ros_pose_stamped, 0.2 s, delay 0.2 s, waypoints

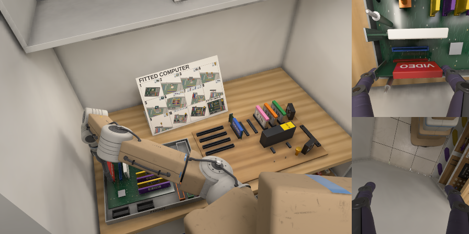R 404 -246 379, 0 0 -100, 0 100 0, 126, tips 0 -74 146, 0 74 147. L -192 707 75, 2 0 -100, -31 -95 0, 116, tips 0 66 146, 0 -67 147. Base. Camera -198 0 1006, 31 61 -73, 84 -53 -9
right_pose: {position: {x: 0.4040, y: -0.2457, z: 0.3787}, orientation: {x: 0.000, y: -1.000, z: -0.001, w: 0.001}}
right_gripper: {position: 0.1261}
right_thumb: {thumb_x: 0.0000, thumb_y: -0.0744, thumb_z: 0.1461}
right_index: {index_x: 0.0000, index_y: 0.0736, index_z: 0.1467}
left_pose: {position: {x: -0.1922, y: 0.7067, z: 0.0747}, orientation: {x: -0.987, y: 0.158, z: -0.009, w: 0.001}}
left_gripper: {position: 0.1159}
left_thumb: {thumb_x: 0.0000, thumb_y: 0.0656, thumb_z: 0.1460}
left_index: {index_x: 0.0000, index_y: -0.0669, index_z: 0.1467}
base: {forward: 0.0000, left: 0.0000, turn_left: 0.000}

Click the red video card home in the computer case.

right_pose: {position: {x: 0.4033, y: -0.2430, z: 0.3787}, orientation: {x: 0.000, y: -1.000, z: 0.000, w: 0.001}}
left_pose: {position: {x: -0.1911, y: 0.7084, z: 0.0767}, orientation: {x: -0.987, y: 0.159, z: -0.009, w: -0.005}}
left_gripper: {position: 0.1008}
left_thumb: {thumb_x: 0.0000, thumb_y: 0.0199, thumb_z: 0.1451}
left_index: {index_x: 0.0000, index_y: 0.0018, index_z: 0.1385}
